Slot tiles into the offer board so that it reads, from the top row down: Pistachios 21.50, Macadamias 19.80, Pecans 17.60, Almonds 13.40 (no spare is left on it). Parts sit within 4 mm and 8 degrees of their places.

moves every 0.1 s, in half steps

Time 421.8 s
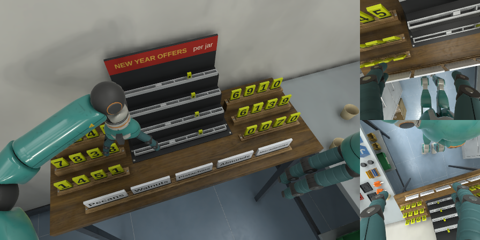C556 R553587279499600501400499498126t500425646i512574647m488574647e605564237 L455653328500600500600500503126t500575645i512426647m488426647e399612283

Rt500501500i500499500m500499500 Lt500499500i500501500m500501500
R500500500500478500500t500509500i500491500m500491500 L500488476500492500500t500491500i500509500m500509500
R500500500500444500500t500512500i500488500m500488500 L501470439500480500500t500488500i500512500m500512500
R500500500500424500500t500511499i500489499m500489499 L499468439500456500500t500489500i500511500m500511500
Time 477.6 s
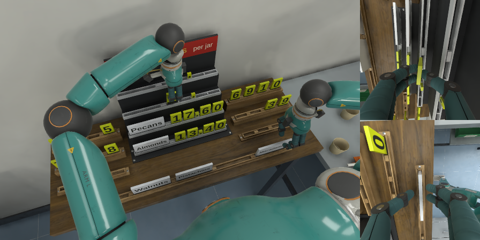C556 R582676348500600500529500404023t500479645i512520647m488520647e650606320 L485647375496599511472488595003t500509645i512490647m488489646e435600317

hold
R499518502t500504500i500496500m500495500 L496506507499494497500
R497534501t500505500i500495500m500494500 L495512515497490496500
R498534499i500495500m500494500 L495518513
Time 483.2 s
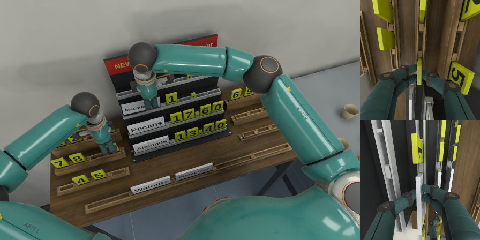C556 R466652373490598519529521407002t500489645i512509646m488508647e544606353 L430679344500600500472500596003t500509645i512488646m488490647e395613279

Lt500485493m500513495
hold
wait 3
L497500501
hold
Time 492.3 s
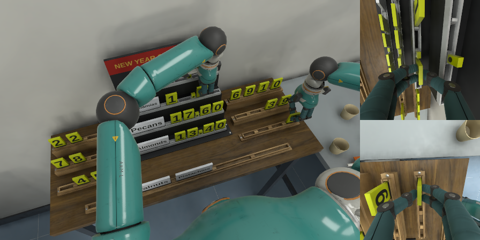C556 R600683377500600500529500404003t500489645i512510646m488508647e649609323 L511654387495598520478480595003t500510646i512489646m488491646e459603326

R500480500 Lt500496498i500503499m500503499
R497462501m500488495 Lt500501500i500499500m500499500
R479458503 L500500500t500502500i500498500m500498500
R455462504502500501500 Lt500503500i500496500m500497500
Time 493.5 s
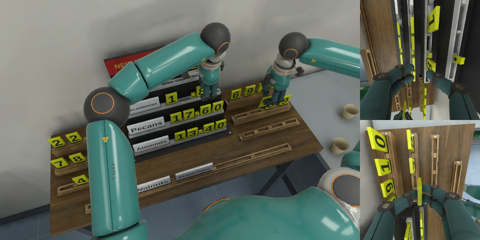C556 R568661381499600505529505404002t500489645i512510646m488508647e634609342 L512646375495598517477483596023t500521645i512480647m488481646e454596322

R425468511504500502500 L486528399492498498500
R427468512504500502500 L484540402490496497500
R427470512504500502500 L482548406490496497500
R425470511504500502500e436484533 L482552412490498497500
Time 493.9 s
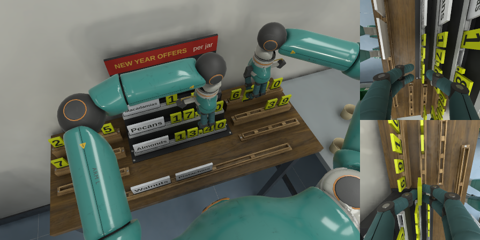C556 R552654384498600507529508405002t500489645i512509646m488508647e621609352 L509654353496599511474488596023t500521645i512480647m488481646e441597319

R423470510504500500500e433486531 L479558413490498497500
R423472510504500500500e432490528 L481560414490498497500
R422474512504500502500e432490524 L480566416490498497500
R425474511505502503500 L481564423490498497500
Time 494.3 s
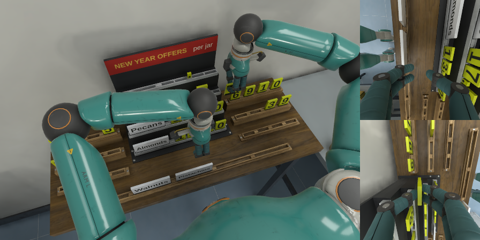C556 R535648386497599510529510405002t500489645i512509646m488508647e605606358 L504667334498600505473495596023t500521645i512480647m488481646e433603317

R436484506 L487558437492498498500
R451492504502500501500 L492546453494498499500
R474498503 L497526476
R493500501502500501500 L499508493
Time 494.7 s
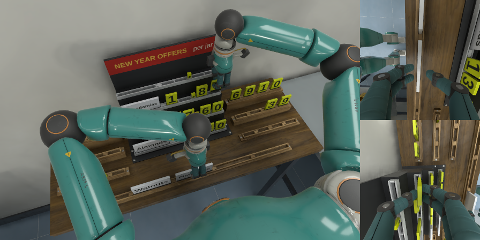C556 R524646387497599511528512405002t500489645i512509646m488508647e595605360 L502677324499600501471499596023t500521645i512480647m488481646e429608317

hold
hold
R499508506500494500500 L499516502498500499500t500495500i500505500m500504500
R497516510499488502500 L502532501
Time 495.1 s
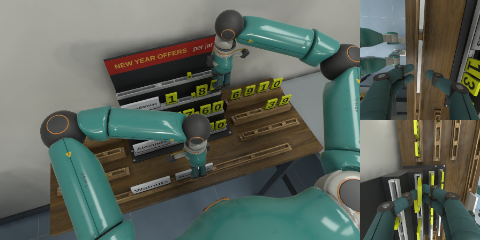C556 R524646388496599512529513405002t500489645i512509646m488508647e596605360 L502678324499600500471500596022t500520645i512481647m488481646e429609317

R497520510 L502534501t500495500i500506500m500504500
R500518504 L502524501t500495500i500506500m500505500
R500518500 L500514500t500495500i500506500
R500518500 L500508500t500495500i500506500m500505500
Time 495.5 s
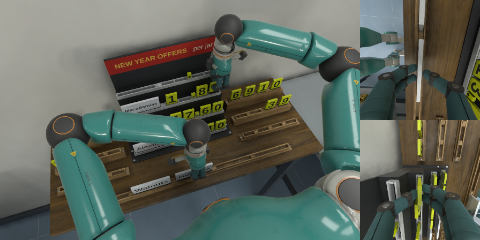C556 R523650389495599511533512406002t500489645i512509646m488508647e596607361 L502684324500600500471500596009t500513645i512488647m488487646e430612318

R498516504508498502500 L500504500t500495500i500506499m500505500
R500514504518498505500 Lt500501500i500501499m500505500
R499508502513500505500 Lt500499499i500503499m500501500
Lt500492497i500506498m500503498
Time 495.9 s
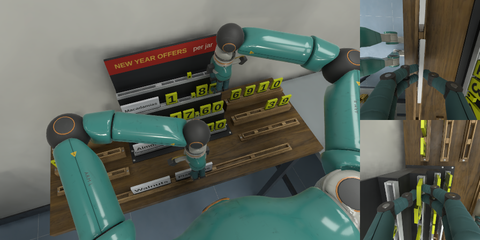C556 R523653390493598519533521408002t500489645i512509646m488508646e599608361 L503684323500600500471500596006t500513646i512490647m488490647e430613318

Lt500486494i500510496m500507496
Lt500484492i500512494m500510495
Rt500511495i500493497m500491496 L500496500t500485493i500513495
R499502502t500504498i500498499m500497499 L500480500i500513495
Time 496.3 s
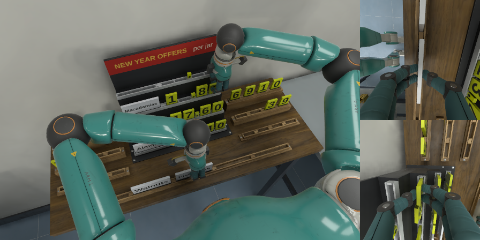C556 R523653390493598520533521408003t500489645i512509646m488508646e599608361 L502684323500600500471500596003t500510645i512490647m488490646e430613318

Rt500499500i500501500m500501500 L496460503
Rt500498500i500502500m500502500 L485446517503500499500
Rt500497500i500503500m500503500 L471440535507500499500e473462473
R500500500t500496500i500504500m500504500 L459436546509500500500e468462466
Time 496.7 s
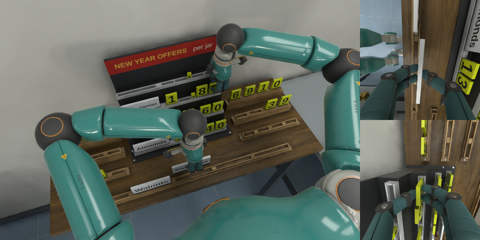C556 R523653390493598519533521408008t500486645i512512646m488510647e598608361 L499674327500600502471498596003t500510645i512491647m488490646e426606314

R500494500t500493500i500508501m500510500 L452432552511500501500e467464463
R502476501t500495500 L448434554510500503500
R504452504 L447434556511500501500
R530464511496502498500 L444438557511500501500
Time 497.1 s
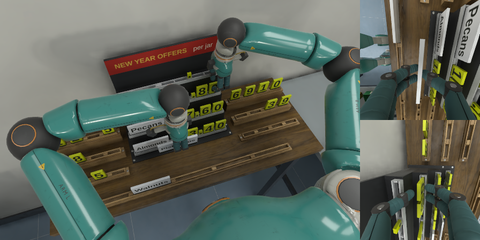C556 R524648390493598520533521408022t500480645i512519647m488519647e598606360 L488659339499600510471491595003t500510645i512491647m488490646e419600306

R559484521493502496500 L443438559511500501500
R579504531488502496500 L445440560510498503500
R583522535487504495500 L443442559510498503500
R581538534487504495500 L443444559511500501500
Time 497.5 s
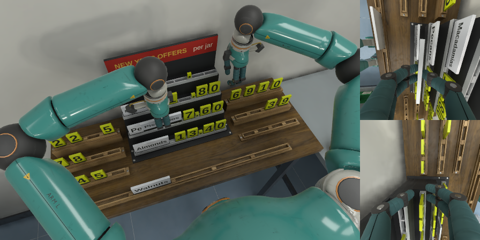C556 R539648396495599512531513406023t500479645i512519647m488520647e607607358 L476646352498599517471483594003t500510645i512491647m488490646e415597301

R578548532488504496500 L440444562511500501500
R572556530489502495500 L439448563511500501500e496488489
R570562526489502495500 L442452562511500501500e499490493
R554556521491502495500e521516493 L450466555510500503500e501496498
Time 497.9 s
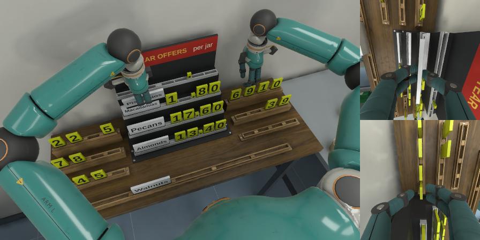C556 R555660402499600503530504405023t500479645i512519647m488520647e614613356 L462635366498597524471476593003t500510645i512491647m488490646e414595299

R542546514493502496500 L461482545508500502500e502498501
R521524506496502498500 L478492527
hold
hold
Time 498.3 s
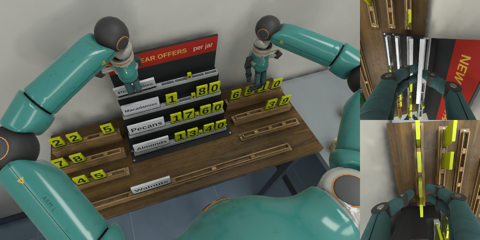C556 R561666404500600500528500404023t500479645i512519647m488520647e616614355 L457632372498596527471473592003t500510645i512491647m488490646e414595299

hold
hold
hold
hold
R500516500t500505500i500495500m500495500 L495508520499496502500
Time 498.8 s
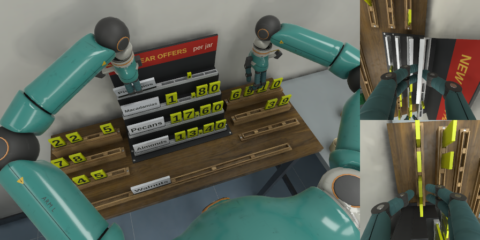C556 R561666404500600500528500404022t500480645i512519647m488520647e616614355 L457632372497596528471473592003t500510645i512491647m488490646e414595299

R501532498499498502500 L490514538497494505500
R501534498t500505500i500495500m500495500 L493518532
R502524501t500505500i500495500m500495500 L497516514499498502500
R500514500t500505500i500495500m500495500 L498514504
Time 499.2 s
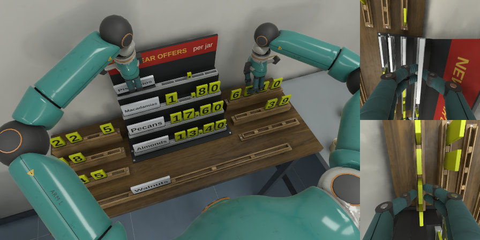C556 R561673404500600500529500404009t500486645i512513647m488514647e617617355 L455636378494596526469474591003t500510645i512491647m488490646e417596303

R498508499t500505500i500495500m500495500 L497514501
R500504500t500505500i500495500m500495500 L499514502503500504500
Rt500501500i500499500m500499500 L500512504508500506500
Rt500506497i500495498m500496498 L501508507512500508500
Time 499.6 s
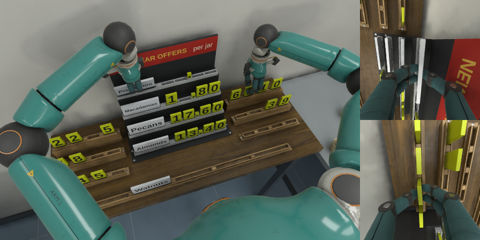C556 R561673404500600500529500404005t500488646i512511647m488511647e617617355 L455638379491595530470469590003t500510645i512491647m488490646e417597303

Rt500511494i500491496m500491496 L500508509515498510500
Rt500515492i500488494m500488494 L499510511515500510500
Rt500514493m500489495 L499510511516500508500
Ri500488495
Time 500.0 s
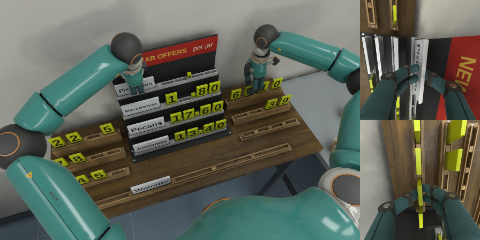C556 R561673404500600500529500404002t500490645i512510646m488510646e617617355 L455640380485591539472458586003t500512646i512492646m488491645e415598302

hold
Li500511496m500508498
hold
L500500500
hold
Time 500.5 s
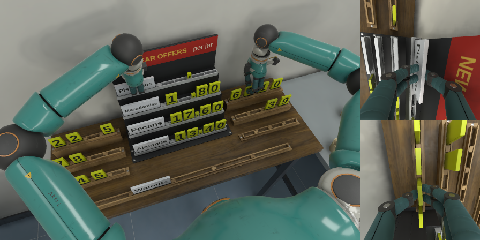C556 R561673404500600500529500404002t500490645i512510646m488510646e617617355 L455640380485591539472458586004t500512646i512491646m488491646e415598302

hold
hold
R500480500 L498502504t500486493i500509496m500507497
R499460497 Lt500494498i500504499m500503499
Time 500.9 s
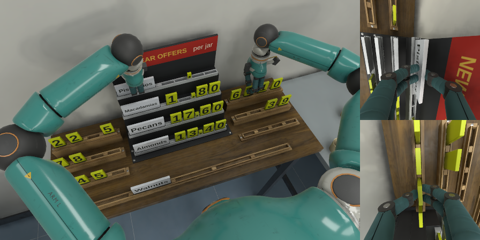C556 R561672404500600500529500404002t500490645i512510646m488510646e617617355 L455640380485591540472458586004t500512646i512491646m488491645e415598302

R501452485 Lt500501500i500499500m500499500
R500456469502502501500 Lt500502499i500498500m500498500
R489454456 L499500502t500502499i500497500m500497500
R476454454503500499500 L500494500t500503499i500496500m500496500
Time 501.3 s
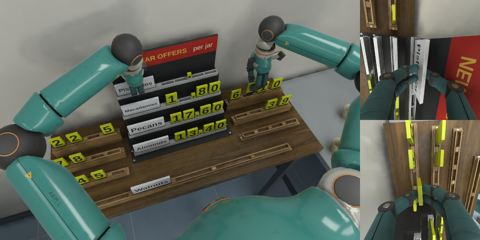C556 R560662398499600501528501404002t500490645i512510646m488510646e620612353 L455640381485591540472458586009t500515646i512489646m488489645e415598302

R463458454503500499500 L500474500t500506500i500491500m500492501
R455464457502500501500 L496456498t500505500i500493500m500494501
R447466462502500501500 L475460483496502498500t500502500
R442470464502500501500 L450472466490502497500
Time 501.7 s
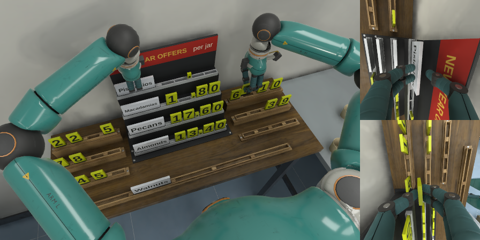C556 R551653389499600503528504404002t500490645i512510646m488510646e616609354 L453633379486591539472458587021t500520646i512482646m488483646e415595300

R438474467502500501500 L429492455487500495500
R437476470504500502500e460484513 L421510451485500495500
R436478472e455484513 L421528451485502495500m500499500
R435480474504500502500e448484514 L424538455485502495500
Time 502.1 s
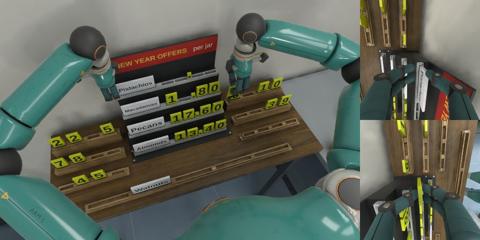C556 R537648382498600506528506404002t500490645i512510646m488510646e607606357 L437634369489595529471469591021t500520646i512482646m488482646e406598290

R433484477e441488515 L426546460485500495500
R429484480504500502500e440486512 L426548465485500495500
R430490483 L427558468485500495500
R428490486504500502500 L429558471487502495500
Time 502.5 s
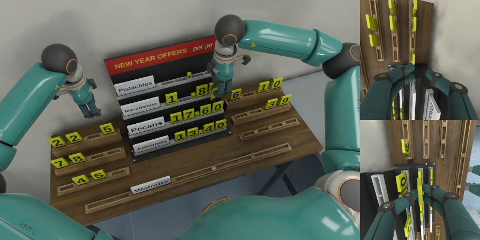C556 R522644377497600508528508404002t500490645i512510646m488510646e594603360 L421645361494598519470480593021t500520646i512481646m488482646e399603281

R428494488504500502500 L429562473485502495500
R428496493504500502500 L429560477485500495500
R428500500504500502500 L429562482487500495500
R431506508 L430560487487502495500e496516500
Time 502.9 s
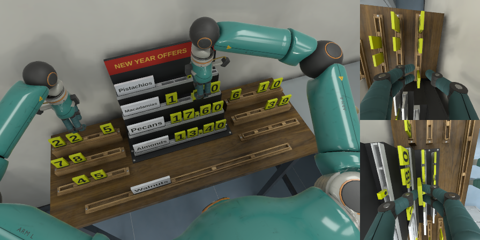C556 R506643376497599510528510405002t500490645i512510646m488510646e580602361 L405659355498600508471492595021t500520646i512481646m488481646e396608277

R445510515502500501500 L438550494488502496500
R461512519504500502500 L452536498490500497500
R481508515 L473520500
hold
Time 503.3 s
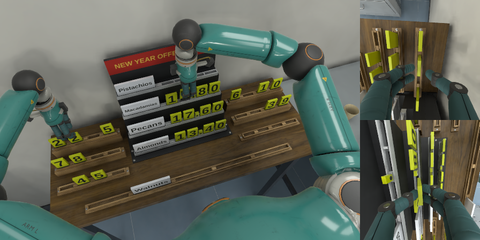C556 R497646379496599511528512405002t500490645i512510646m488510646e571603361 L395667354501600500471500596021t500520646i512481646m488481646e396611279

L500500500
hold
L500504500t500495499i500504500m500504500
R497506505496502498500 L501518498t500494499
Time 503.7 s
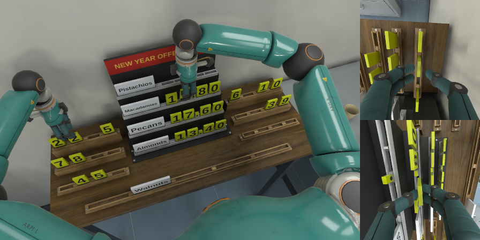C556 R497646379496599512528512405002t500490645i512510646m488510646e571604361 L395668354500600501471499596020t500519646i512482646m488482646e396611279

R496514512495502497500 L502530496497500501500t500494500i500504500m500504500
R497520510 L501530498t500495500i500505500m500504500
R497518505 L502524501t500496500m500504500
R499518502 L501516498t500495500i500505500m500504500
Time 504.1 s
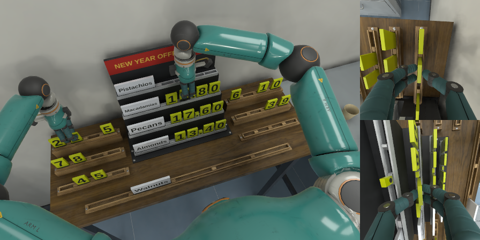C556 R496649381497600509527510404002t500490645i512510646m488510646e570605361 L395673353500600499471500596007t500512645i512488646m488487646e395613279

R500518500503502499500 L501508498t500495500i500505500m500505500
R501516503512502504500 L500504500t500499500i500501500m500501500
R498514504521500508500 Lt500495497i500504498m500504498
R498508504515498505500 Lt500489494i500508496m500508496
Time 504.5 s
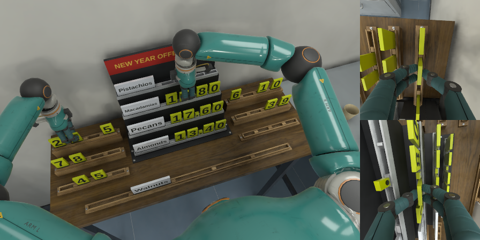C556 R496653382495598517526518405002t500490645i512510646m488510646e572607362 L395674353500600500471500596005t500511646i512489647m488489647e395613279

Lt500485492i500511495m500511495
Lt500486493
hold
Rt500511495i500491496m500492497 L500496500
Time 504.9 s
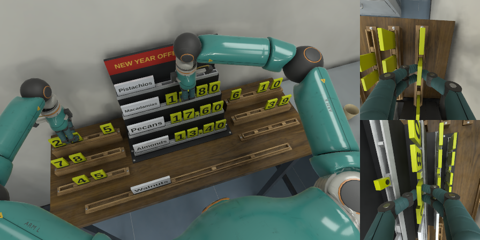C556 R496653382494598519527520406002t500490645i512510646m488510646e572607362 L395675353500600500471500596003t500509645i512490646m488489646e395613279

Rt500504499i500497499m500497499 L500480500
Rt500499500i500501500m500501500 L504460502
Rt500498499i500502500m500502500 L526454502504500502500
Rt500497499i500504500m500504500 L550456503506502501500
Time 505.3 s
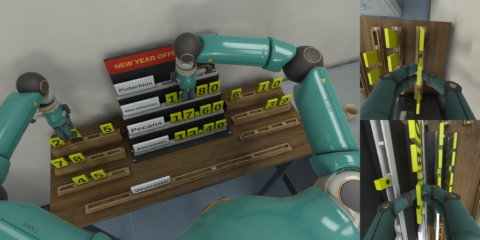C556 R496653382494598519527520406006t500487646i512511646m488511646e572607362 L398668353499600501471499596003t500509645i512490646m488489646e395611279

R500500500t500497500i500504500m500504500 L566454502506502501500
R500494500t500493500i500508500m500508500 L575452502505500503500
R501474503 L581452503505500503500
R507456504 L581454503506500501500e512472511
